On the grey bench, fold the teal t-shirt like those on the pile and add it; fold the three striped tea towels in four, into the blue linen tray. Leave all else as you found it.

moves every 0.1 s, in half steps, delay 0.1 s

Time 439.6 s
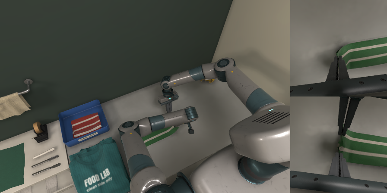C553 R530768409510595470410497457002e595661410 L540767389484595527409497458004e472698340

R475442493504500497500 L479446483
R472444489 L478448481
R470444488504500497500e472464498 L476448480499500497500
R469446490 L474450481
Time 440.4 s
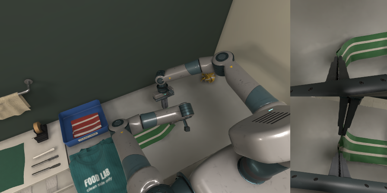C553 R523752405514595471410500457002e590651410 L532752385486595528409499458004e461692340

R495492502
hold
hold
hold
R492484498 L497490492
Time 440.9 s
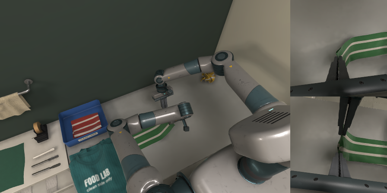C553 R522751405514595471410500457002e589651410 L531750385486595528409500458004e460691339

R486470496 L490476489
R476452491 L480456486e470464503
R467438486 L471442482e457432511
R462428482 L464432478e452426508
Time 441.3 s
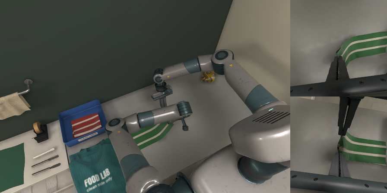C553 R520747404514595472410500457002e588649410 L529746384487595528409500458004e458689339

R458424480500502500500 L459430479e451434501
R457424480 L459430479e449438496
R457424480 L457430478500500500500e448422498
R457426480 L457430480e449418496
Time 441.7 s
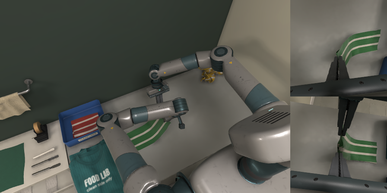C553 R513735401514595471409500458002e584643409 L523736381487595528409500458004e451678340

R456426477 L455430479e448428489
R452428475 L455432479
R450430474 L451432477e449436478
R448434473 L451436477e447422477
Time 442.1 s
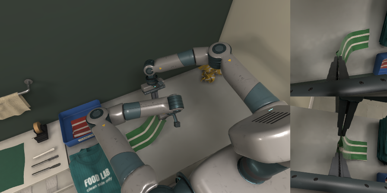C553 R506724397513595471409500458002e579636408 L515725378487595529409500458004e443666339

R448436475 L449436476e445422472
R448438475 L449438476
R448436475 L449436476
R449436476 L449436476
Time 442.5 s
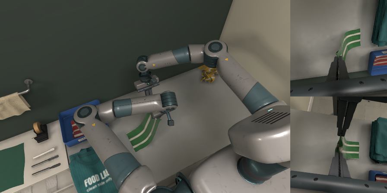C553 R497714394514595471409500458002e572631405 L507715375487595529409500458004e435655335

R451436477 L449436476
R457434480500504500500 L450434479500504500500
R458434482500508500500 L450434479500508500500
R461432484500512500500e464468474 L451434481500512500500
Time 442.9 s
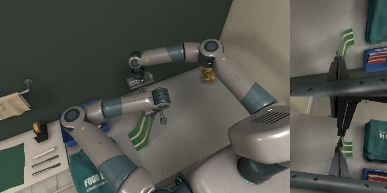C553 R489704390513595471409500459002e565627401 L498704371487595529409500459004e428648329

R460434486499516502500 L452434484500514500500
R461432488499516502500 L451432486500516500500
R463434489499518502500 L452432489500518500500
R468432494500518500500 L453432491500518500500
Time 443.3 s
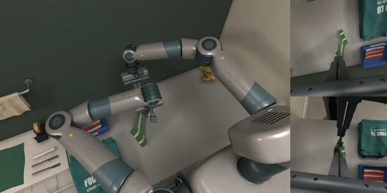C553 R482693388511595470406500466002e560622397 L490694369490595530406500466004e420641320

R470432497500520500500 L454434494500520500500
R477438502501524503500 L459438498500524500500
R486444507500528504500 L463444503501528503500
R493452510502532505500 L470452508502532505500e478478458
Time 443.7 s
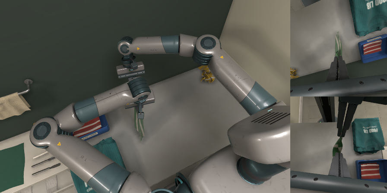C553 R477683388507595469403500477002e557617394 L482684368493595531403500477004e414636311

R500456513499534506500 L474458512501534507500
R501460516499534506500 L477464516501534507500
R504466515498534508500 L477464516501534507500
R505468518501534507500 L475468519502534505500
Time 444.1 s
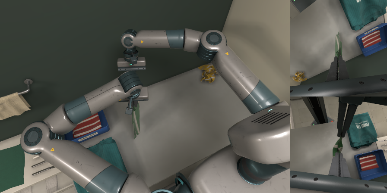C553 R476676390498595469400496495002e561613395 L477677370496595532400497496004e411632305

R505468518501536507500e537476511 L477468520502534505500
R506470520501536507500e533474509 L478470523502534505500
R506472520501536507500 L480472524501534507500
R508474521501534507500 L479476526501534507500
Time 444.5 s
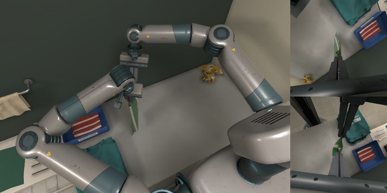C553 R476672394489595471401493515002e568609397 L473673374499594533401494515004e410631301

R508476521501534507500 L480478528501536507500
R507478523501534507500 L482480529501536507500
R503480521501534507500 L481480531502534505500
R503482521501534507500 L483482532504534506500
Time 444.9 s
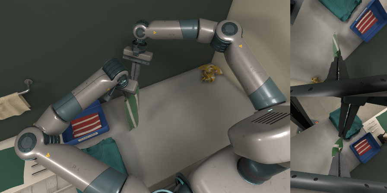C553 R477668397480594474406489533002e574605398 L469669378503594533406491534004e409631300

R501484522503534508500 L483484532504534506500
R501484522503534508500 L485486533506534507500
R500484524506534507500 L484486534506534505500
R500486524506534507500 L483486536506534505500
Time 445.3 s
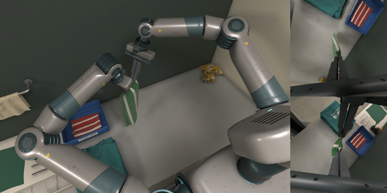C553 R476666401472594480415485550002e579602399 L466667384506594534415487550004e409631301

R500486524506534505500 L482486538506534505500
R500486524506534507500 L481488540508534506500
R499486526506534507500 L482488542508534506500
R499488526506534507500 L481488544508534506500
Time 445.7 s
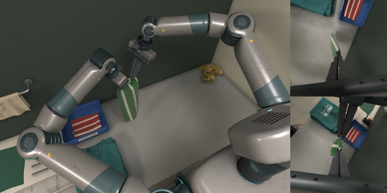C553 R476664405466593489426481565002e583598399 L463665390510593536426483565004e409633301

R499488526506534507500e505474489 L481488544506534507500
R499490526506534505500 L480490546506534507500
R499490526506536505500 L480492546506534507500
R498492528506534505500 L481494549506534505500
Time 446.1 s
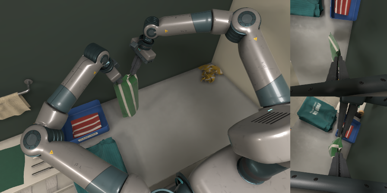C553 R475663410462592499440476577002e585593397 L459664398514592537440479577004e410633304

R498492528506534507500 L482494547506532505500
R500494524504528506500 L485496541506528505500
R500496518505524504500 L488496534506522505500
R502496510 L492496521505514504500
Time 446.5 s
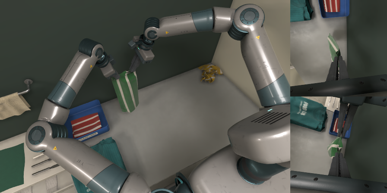C553 R474662414459591508455473585002e586589395 L456664405518591536455475586004e412634308

hold
hold
L504498497500502500500
hold
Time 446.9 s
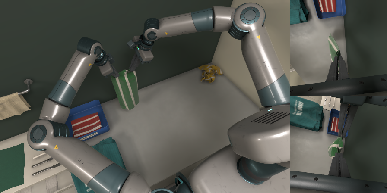C553 R474662415459591511459471587002e585587394 L455663407519591537459473587004e413634309

hold
L503498499
hold
hold
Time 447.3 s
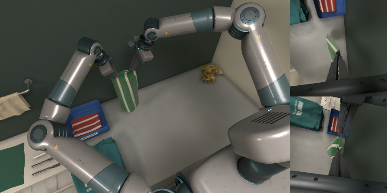C553 R474662415459591511459471587002e585587394 L455664407520591537459473587004e413635309

R509498500
hold
hold
hold
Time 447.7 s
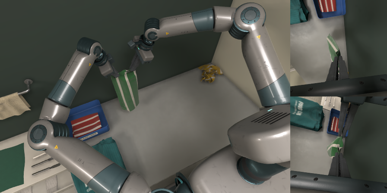C553 R474662415459591511459471587002e585587394 L455663407520591537459473587004e413635309

hold
hold
hold
B500503500
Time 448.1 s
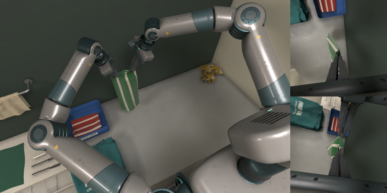C553 R474662415459591511459471587002e586587394 L455663407520591537459473587004e413635309

B500511500
B500522500
B500533500
R493498492 B500543500
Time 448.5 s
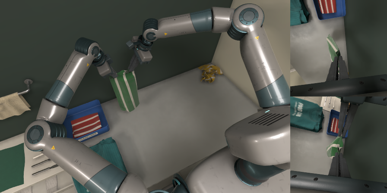C553 R471662414459590511460471587002e582587392 L452663406519591537460473588004e410635307

B500551500
B500558500
B500562500
B500565500
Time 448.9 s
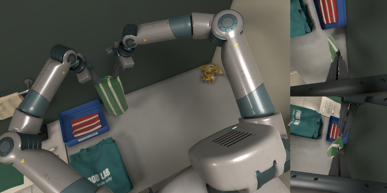C553 R450662404459591511459471587002e564587384 L430663396520591537459473587004e392635299

B500566500
B500566500
B500564500
B500560500
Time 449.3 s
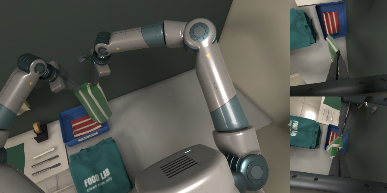C553 R425662392459591511459471587002e540587372 L406663384520591537459473587004e367635287

B500554500
B500547500
B500538500
B500528500
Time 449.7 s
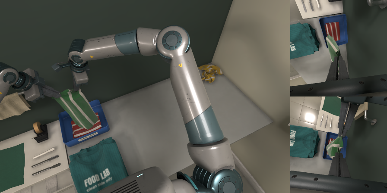C553 R405662383460591511459471587002e519587362 L386664375520591537459473587004e347635278

B500517500
hold
hold
hold
